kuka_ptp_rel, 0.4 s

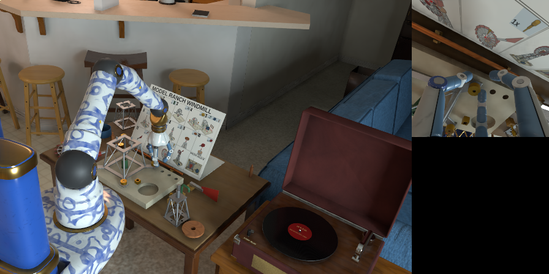R joints -19 52 -25 90 28 44 89, 578 17 59, 0 -1 -100, -29 -96 1, 38, tips 0 -25 146, 24 14 147, -23 17 147. Torso joints 539. Base. Camera -656 -642 1009, 81 30 -51, 39 -92 8

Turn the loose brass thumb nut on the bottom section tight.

PTP_REL {A1 -1.73, A2 -0.67, A3 0.12, A4 1.56, A5 0.09, A6 -0.88, A7 1.24}
GRIP(39.0)
SET_thumb({thumb_x 0.0, thumb_y -1.6, thumb_z 0.2})
